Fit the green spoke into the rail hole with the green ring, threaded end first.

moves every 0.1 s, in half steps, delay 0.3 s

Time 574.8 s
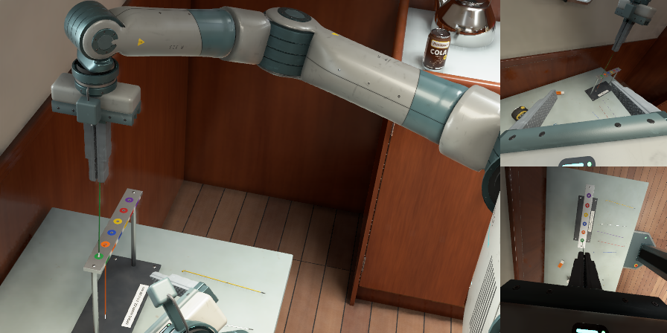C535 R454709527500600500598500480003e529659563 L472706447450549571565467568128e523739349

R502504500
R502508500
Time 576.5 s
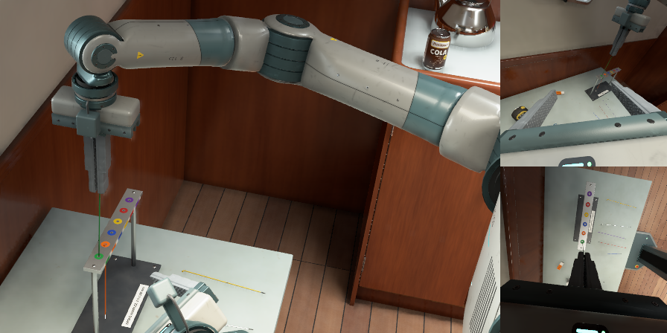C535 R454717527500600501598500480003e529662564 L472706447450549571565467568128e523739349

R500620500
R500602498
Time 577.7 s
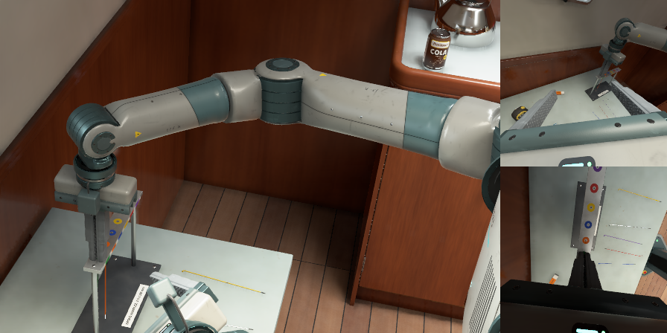C535 R453753527500600500598500480003e530683563 L472706447450549571565467568128e523739349

hold
hold
R502498502
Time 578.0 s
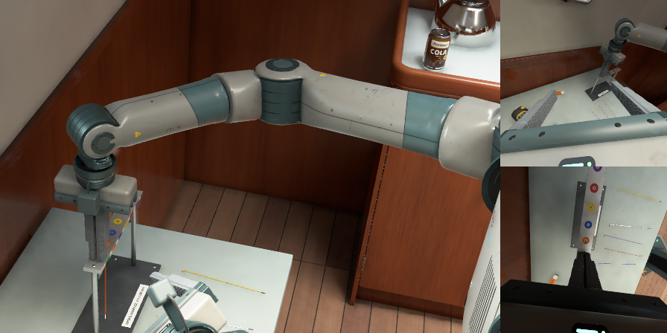C535 R453753527500600500598500480003e530683563 L472706447450549571565467568128e523739349

R502494502500500500506
R502486500
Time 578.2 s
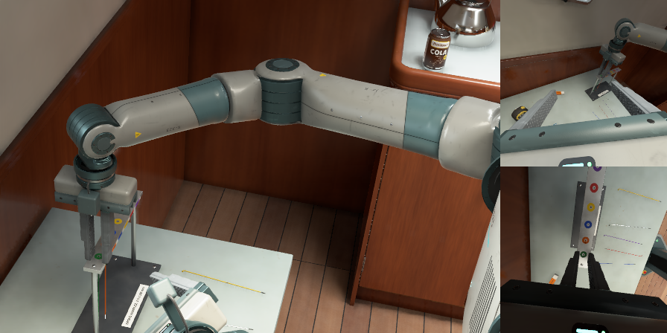C535 R453753527500600500598500480020e530683563 L472706447450549571565467568128e523739349

R502476500501500504507
R500470500502500512500
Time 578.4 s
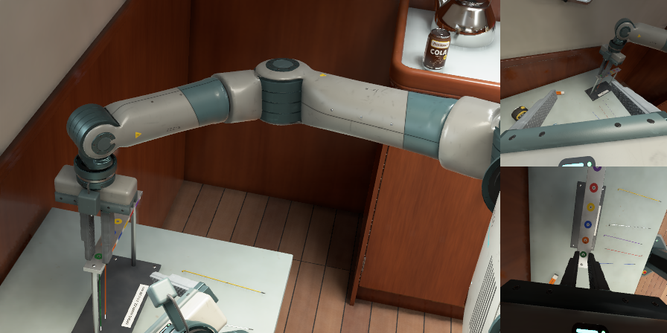C535 R453753527500600500598500480020e530683563 L472706447450549571565467568128e523739349

R502458502503500522507
R506442501503500534500
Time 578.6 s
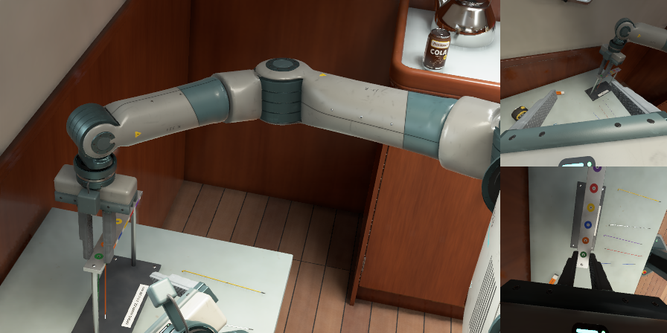C535 R453753527500600500598500480026e530683563 L472706447450549571565467568128e523739349

R514430499505500542507
R528426496506500548500
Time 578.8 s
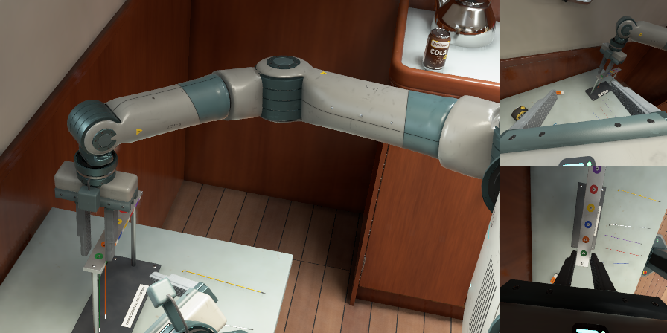C535 R453751527498600501598502480033e531682564 L472706447450549571565467568128e523739349

R542432493506500548507
R553440491506500548500
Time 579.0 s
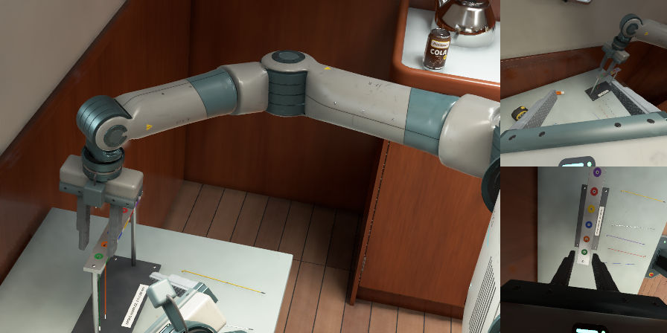C535 R452747527490600502597510480040e533680568 L472706447450549572565467568128e523739349

R562448491506500548507
R567456490506498548500
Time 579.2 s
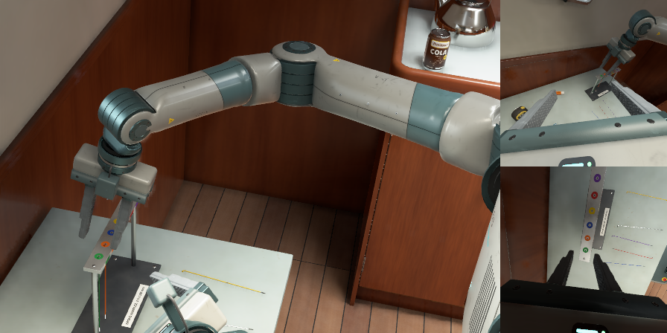C535 R454742527478597504595522480047e538678575 L472706447450549572565467568128e523739349

R571464489506498548506
R573470489506498548500e564542544
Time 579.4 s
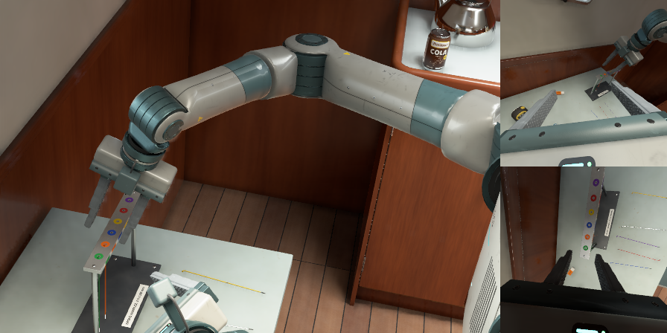C535 R457737526465593506591535480054e543678581 L472705447450549572565467568128e523739349

R567476488504500550503e563562536
R557480490504500550500e558578525
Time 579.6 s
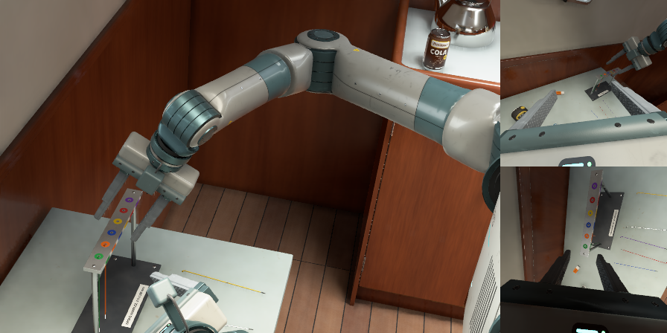C535 R464732526450586508584551482067e552679588 L472706447450549572565467568128e523739349

R545482493505500544500e548574516
R532486495505500536500e539568508
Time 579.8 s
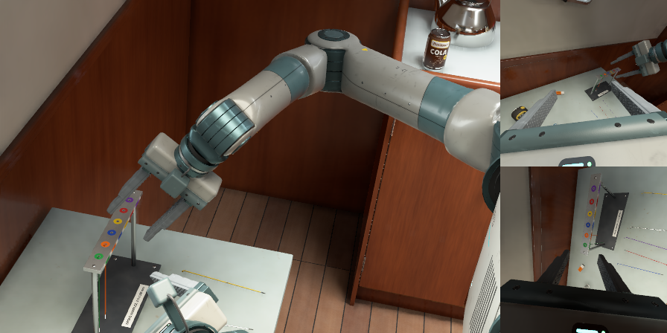C535 R468731525442581509579559483067e554681590 L472706447450549572565467568128e523739349

R520490498503500524500e527550503
R512494498
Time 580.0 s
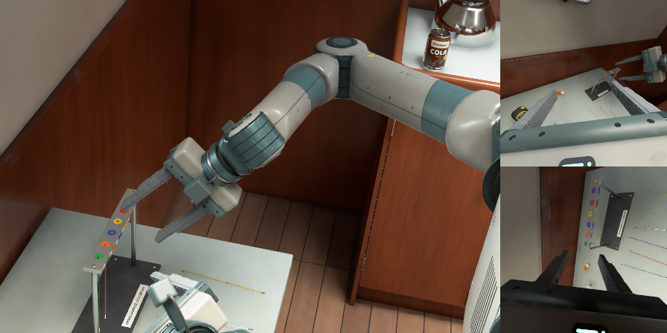C535 R474729524429569510568572484070e561689593 L472705447450549572565467568128e523739349

hold
hold
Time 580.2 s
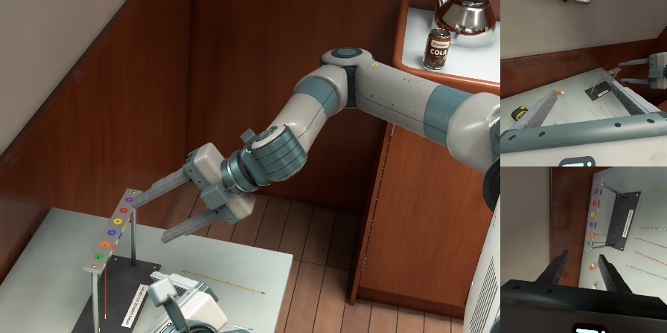C535 R476728524424564511562577485070e563692593 L472705447450549572565467568128e523739349

R502498500500500502500
hold
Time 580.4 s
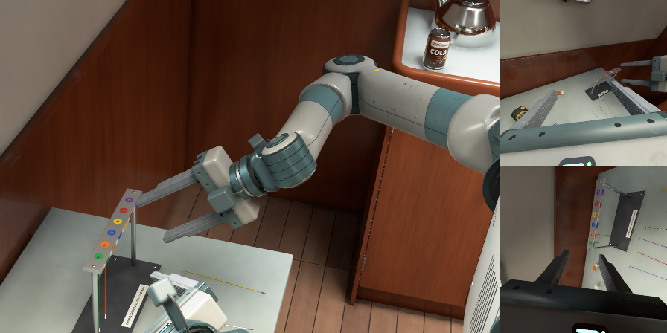C535 R477727524421560511558580485070e565695593 L472705447450549571565467568128e523739349

hold
hold
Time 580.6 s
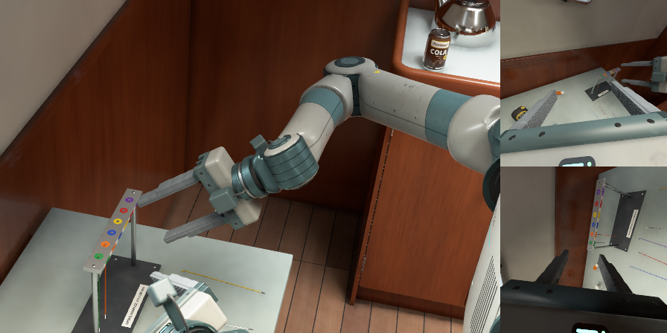C535 R477727524420559511558580485070e565695593 L472706447450549571565467568128e523739349

hold
hold
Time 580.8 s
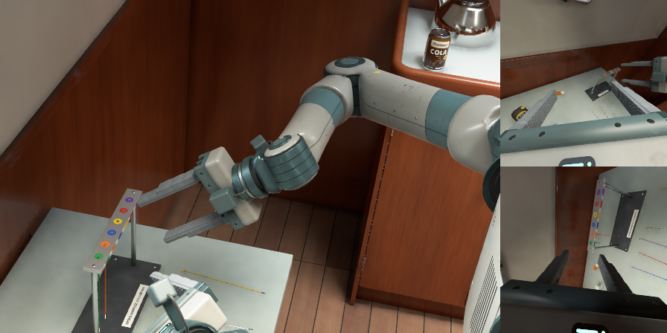C535 R477727524420559511557581485070e565696593 L472706447450549571565467568128e523739349

hold
hold
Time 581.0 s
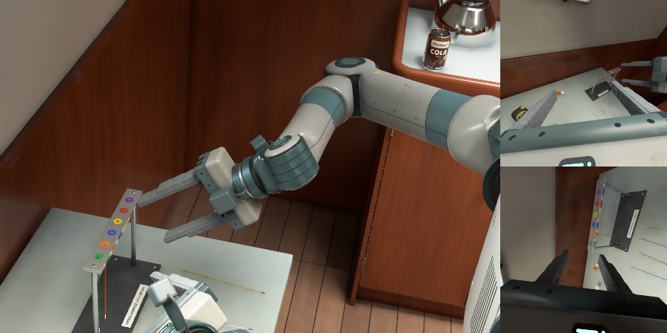C535 R477727524420559511557581485070e565696593 L472706447450549571565467568128e523739349

hold
hold
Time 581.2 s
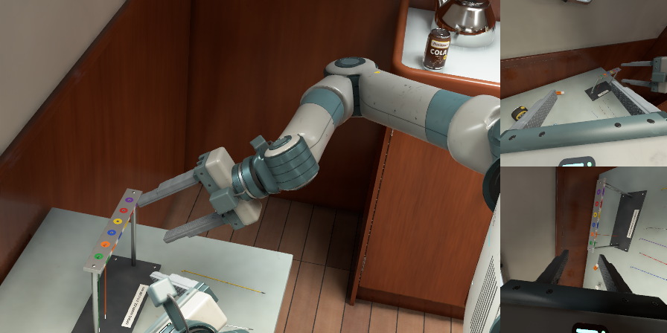C535 R477727524420559511557581485070e565696593 L472706447450549571565467568128e523739349

hold
hold
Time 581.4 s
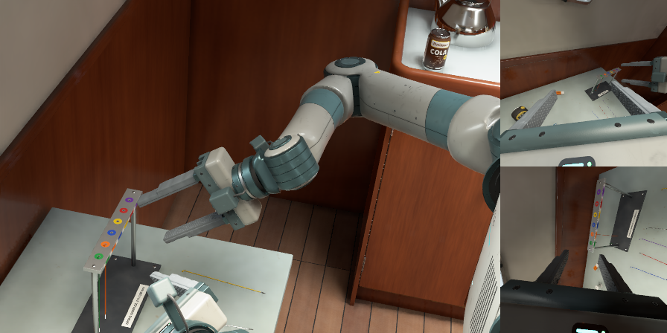C535 R477727524420559511557581485070e565696593 L472706447450549571565467568128e523739349

hold
hold
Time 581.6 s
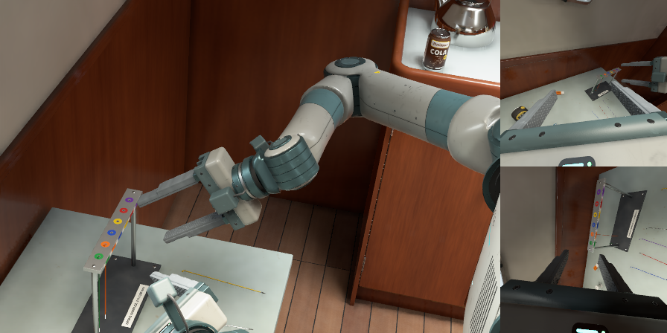C535 R477727524420559511557581485070e565696593 L472706447450549571565467568128e523739349

done
